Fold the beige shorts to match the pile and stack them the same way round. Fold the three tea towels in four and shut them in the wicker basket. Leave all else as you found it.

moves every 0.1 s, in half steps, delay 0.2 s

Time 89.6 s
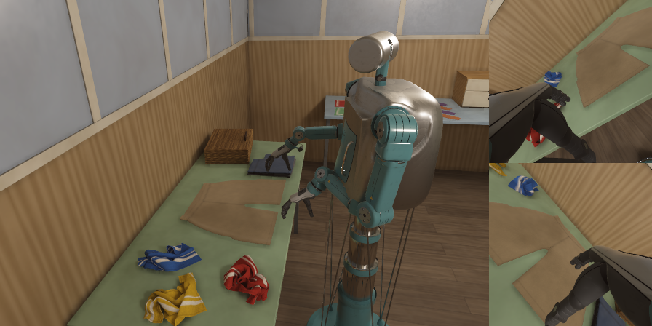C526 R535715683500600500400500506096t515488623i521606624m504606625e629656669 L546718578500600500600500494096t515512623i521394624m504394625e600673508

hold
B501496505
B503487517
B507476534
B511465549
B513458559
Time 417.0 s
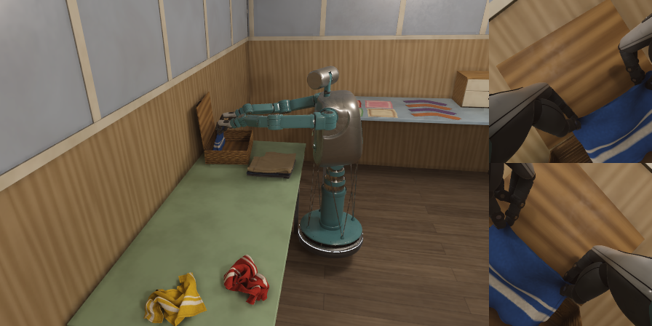C526 R451718866450587506414450510000t513533624i521547625m504549627e565690884 L446715826455584529586550490000t515463625i517449625m506455563e537674756

R511530499 L510532497
R515528499 L514530498
R519526498e512518521 L521526499e500508487
R520526499 L523526498e499506485
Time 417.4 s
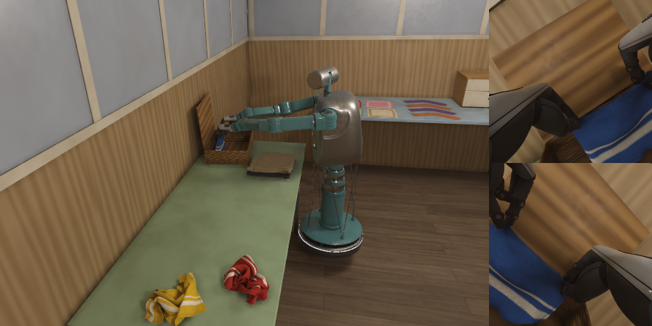C526 R452725866450587506414450510000t513533624i521547625m504549627e566694884 L448722826455584529586550490000t515463625i517449625m506455563e537679756

R521526497 L522524496
R521524497 L522526496
R521524497 L525524497
R521522499499500498500 L525524497499500498500
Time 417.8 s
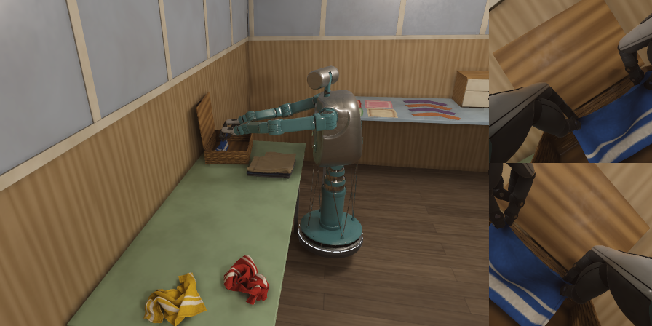C526 R456730865450587506414450510000t513533624i521547625m504549627e569699888 L452727826454584529586550490000t515463625i517449625m506455563e537681752

R521522499498500496500 L523524498500500496500
R521522499499500494500 L522524496499500494500
R521524499499500494500 L525524497499500494500
R521522497499500494500 L525524497499500494500
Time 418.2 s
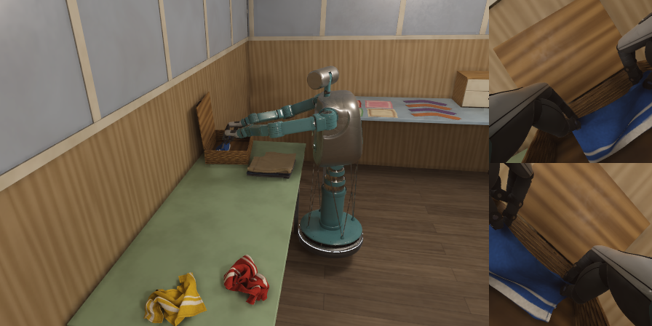C526 R461735865452587506413452510000t513533624i521547625m504549627e571703891 L458732825456585529587548490000t515463625i517449625m506455563e537684749

R521520497499500494500 L523522498499500494500
R521520497499500494500 L521522499499500494500e500500496
R517518498 L519520498499500494500
R513514498498500496500 L514512498
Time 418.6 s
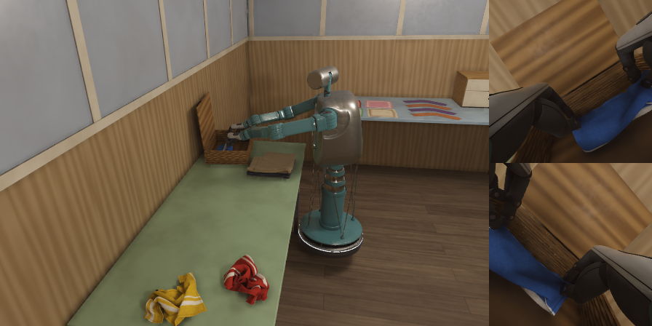C526 R466740864456590505411456510000t513533624i521547625m504549627e574705893 L463737825460587529589544490000t515463625i517449625m506455563e538686747

L508506498
hold
hold
hold
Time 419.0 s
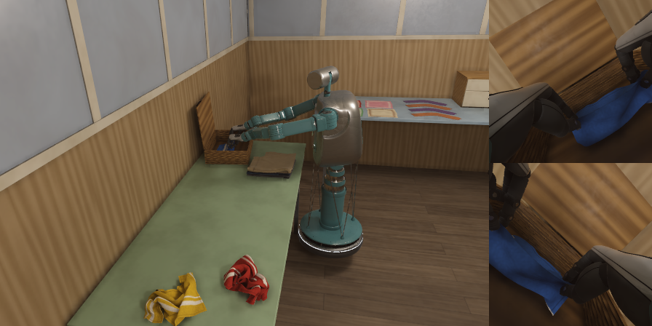C526 R468742864458591504410458510000t513533624i521547625m504549627e575707894 L466740824462588529590542490000t515463625i517449625m506455563e538686746

R504500500501500497500 L503502501499500498500
R508502498500500496500 L508504498500500496500
R513504498499500494500 L513506498499500494500
R517506498500500491500 L517506498498500492500
R517506498499500489500 L519506498497500490500
R517506498499498489500 L519506498499500489500
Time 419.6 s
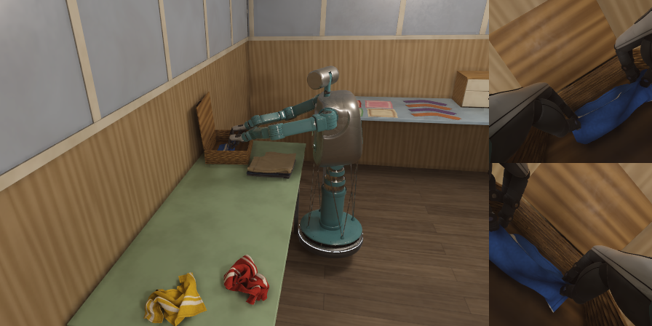C526 R469742864460592504409460510000t513533624i521547625m504549627e575707895 L467741824464589528591540490000t515463625i517449625m506455563e538685745

R517506498497498490500 L519508498499500489500
R519506498499500489500 L517508498499500489500
R519506498499500489500 L517508498499500489500
R517504498498500487500e496488506 L519508498498500487500
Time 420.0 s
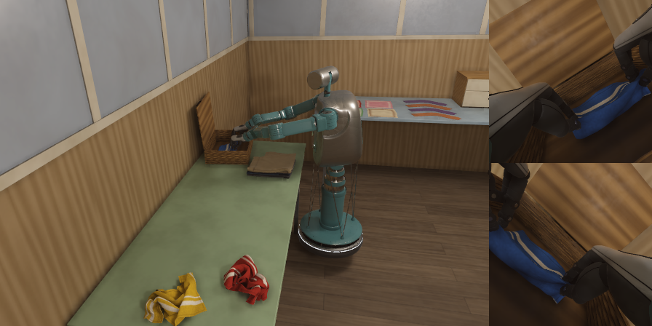C526 R473744864467594504406467510000t513533624i521547625m504549627e576706896 L472742824471592528594533489000t515463625i517449625m506455563e538685744

R515504499498500486500 L519508498498500486500
R514504498498500487500 L517508498498500487500
R516506497498500487500 L517508498498500487500e498488501
R516504497498500487500 L517506498498500487500i508538475
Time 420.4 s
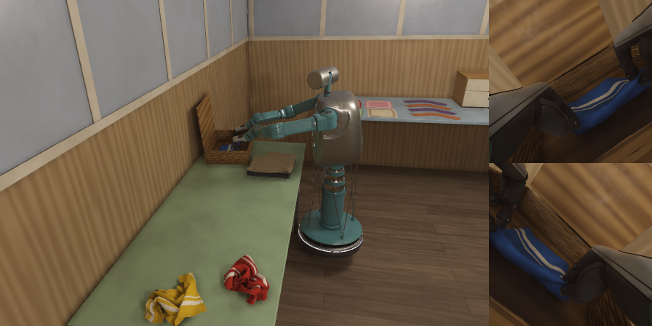C526 R478745863476597503403476510000t513533624i521547625m504549627e576705898 L476744823479594527596524489000t515463625i517449625m506455563e538683743

R513504498499500489500 L513504500499502489500
R509504500498500492500 L510506497498500492500
hold
L503500501499500498500
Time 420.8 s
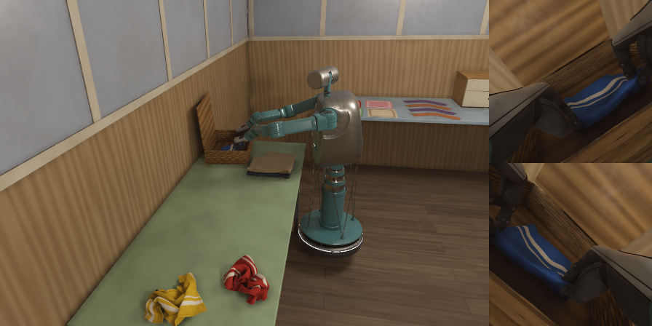C526 R481746863484599502402484510000t513533624i521547624m504549627e575704898 L479746823488596526598516489000t515463625i517449625m506455563e537682743

hold
L500500500i508538475
hold
hold
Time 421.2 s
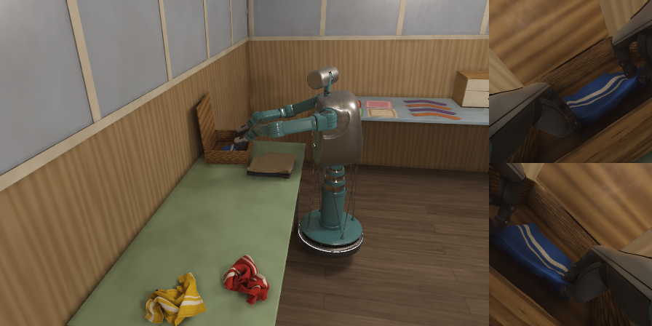C526 R482747863486599501402486510000t513533624i521547624m504549627e575704898 L480746823489596525598514489000t515463625i517449625m506455563e537681743

R501500497
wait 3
Ri496477487m501485491 Lt505462480i508537476
Rt505527489i498489494m500495495 Lt503475488i505524487m500500502
Rt503505497i500510500m500511498 Lt500497497i500499498m500500506
Rt502489500i501524501m500525501 Lt500512500i498480501m500503509
Rt502485501i499524500m500521500 Lt500514500i498480499m500501508
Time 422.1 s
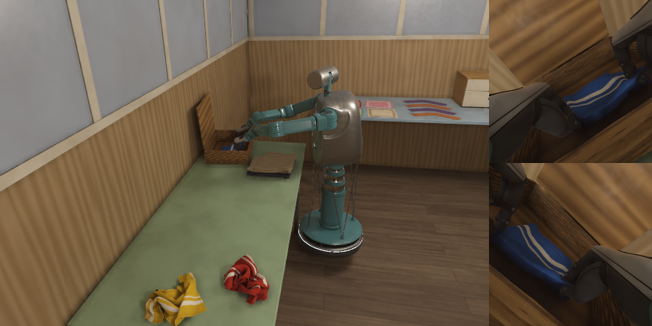C526 R482747862486599501402486510000t513533624i522547625m504549626e575704898 L480746823489596525598514489000t515463625i517449625m506455563e537681743

Ri499520500m500515500 Lt500515501i498481500m500501504
Rt500493501i499508500m500504499 Lt500507501i500494500m500500502
Rt500499500i499501500 Lt500502500m500499502
Lt500499500i500502500
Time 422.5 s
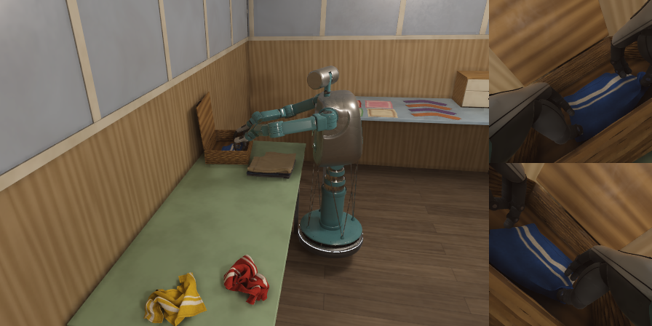C526 R482747862486599501402486510034t515522624i522571625m504572626e575704898 L480746823489596525598514489016t515474624i515431625m506457572e537681743

Ri500499500 Lt500499500i500502500m500499501
hold
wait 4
R498500501500502500500
hold
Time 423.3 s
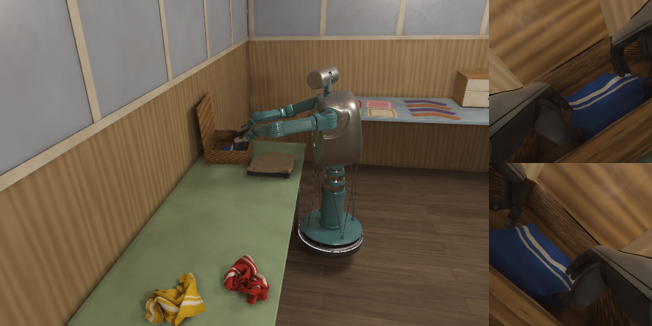C526 R482747862486599501402486510036t516521624i521572625m504573626e575704898 L480746823489596525598514489018t515476624i515430625m506456574e537681743

hold
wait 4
R500492500 L500490500
R498480501 L498478501
R498466501 L497464499
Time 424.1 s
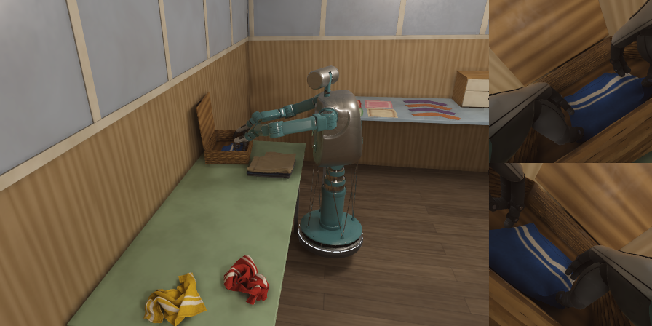C526 R482746862486599502402486511036t516521624i521572625m504573626e575704897 L480746823490596525598514489018t515476624i515430625m506456574e537681743

R498456501 L496456500
R496452502 L496452500
R495452503 L494452501e497468499
R493452503499500498500 L491452500497500499500e499466503
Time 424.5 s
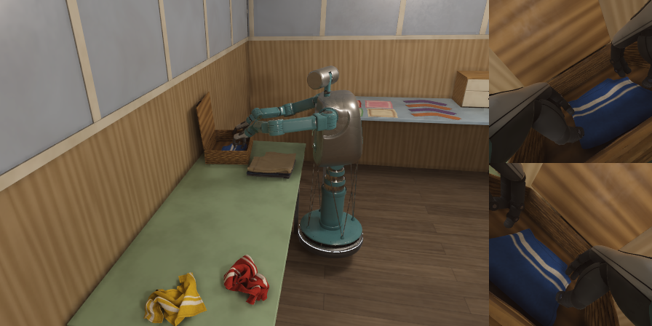C526 R481739863486599502402486511036t516521624i521572625m504573626e574701898 L480738823489596525598514489018t515476624i515431625m506456574e537678742

R494454505498500496500 L487452502495500498500e501466506
R495454507496500497500 L487454500495500498500
R495454507496500497500 L487456500495502498500
R491452509496500497500 L485454501495502498500
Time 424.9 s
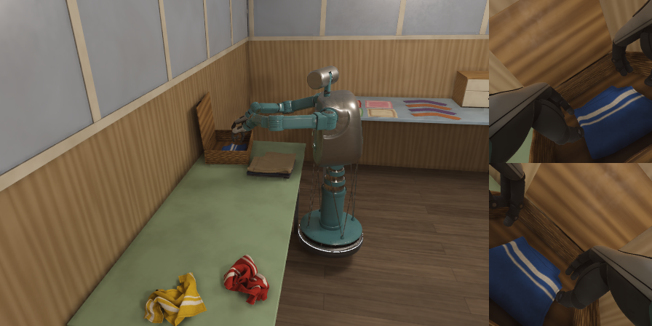C526 R480730863487599501401487511036t516521624i521572625m504573626e572696898 L478729823490597524599513489018t515476624i515431625m506456574e537671743

R492454506496500497500 L485452501493500499500
R493454508496500497500 L486454498492500497500
R493456508496500497500 L486456498494502496500
R494464505 L488464499495502498500
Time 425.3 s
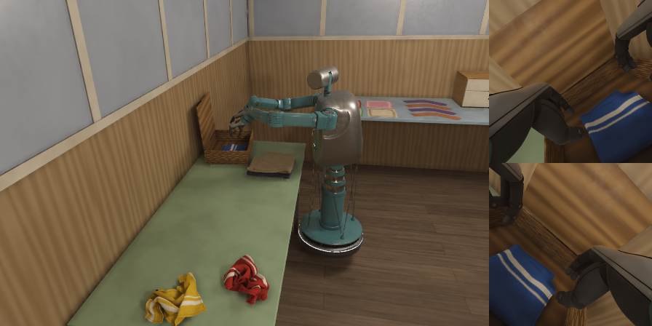C526 R478719865490599498401490512036t516521624i521572625m504573626e570691898 L474718823492598519599511487018t515476624i515431625m506456574e537666745

R497474504499500498500e496478500 L491474500
R499488503 L496486502
hold
L500500500
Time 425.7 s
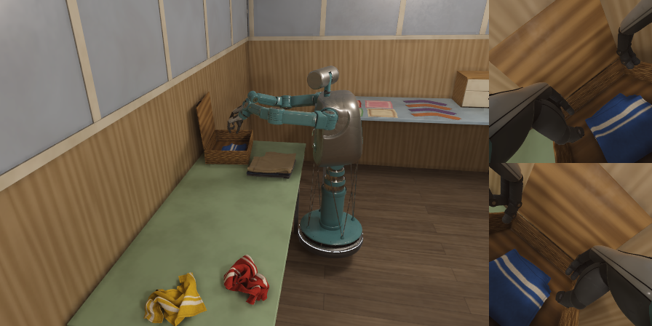C526 R477712866491600496401492512036t516521624i521572625m504573626e569686897 L472711822493599516599509486018t515476624i515431625m506456574e537662747

R500500500
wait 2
B500502500
B500507501
B499514502
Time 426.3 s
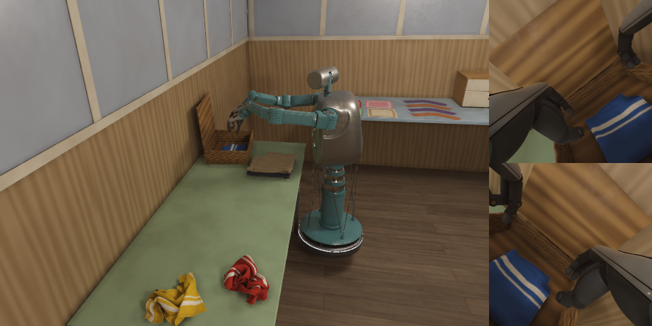C526 R477712866491600496401492512036t516521624i521572625m504573626e569685897 L472711822493599516599509486018t515476624i515431625m506456574e537662748

B498521503
B497528504
B497535505
B496541506
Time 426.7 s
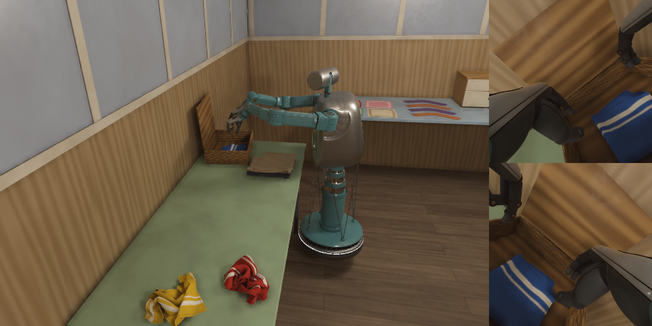C526 R476712858491600496401492511036t516521624i521572625m504573626e567685891 L471711814493599516599509487018t515476624i515431625m506456574e537662741

B496546507
B496551508
B495556508
B494560508
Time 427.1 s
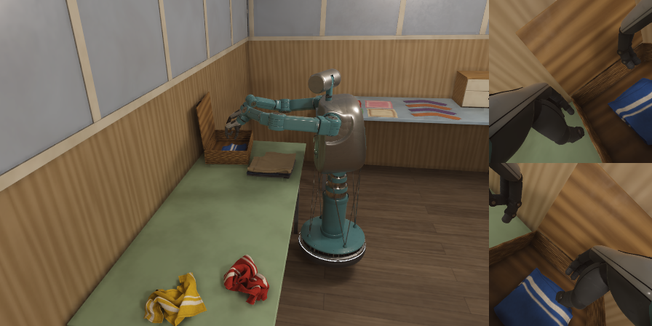C526 R473712835491600496401492509036t516521624i521572625m504573626e564685872 L469711791493599515599509489018t515476624i515431625m506456574e536662722

B494563509
B494566510
B494568510
B494569510
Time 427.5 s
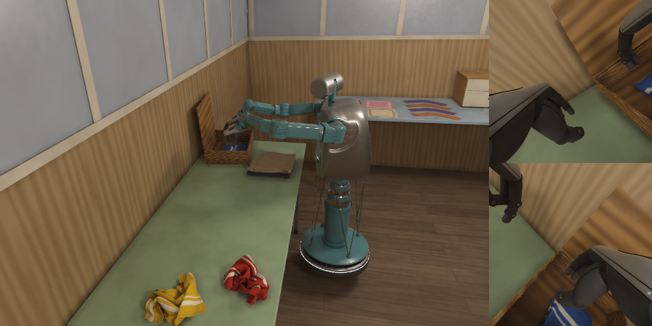C526 R469712803491600496401492506036t516521624i521572625m504573626e559685843 L467711759492599515599509492018t515476624i515431625m506456574e536662692

B494569510
B493568510
B493567510
B494566509
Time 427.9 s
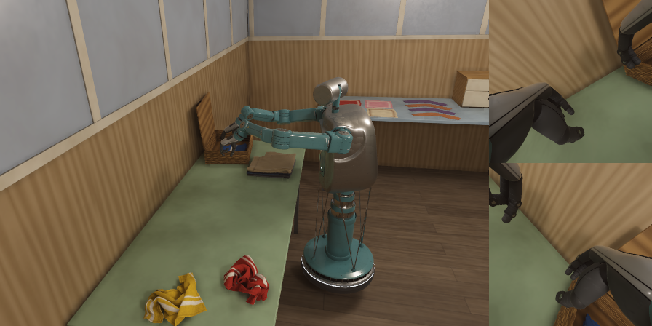C526 R466712771491600496400492504036t516521624i521572625m504573626e555685810 L465711727492598515599509494018t515476624i515431625m506456574e536662658

B495563509
B495560509
B495556508
B495551507
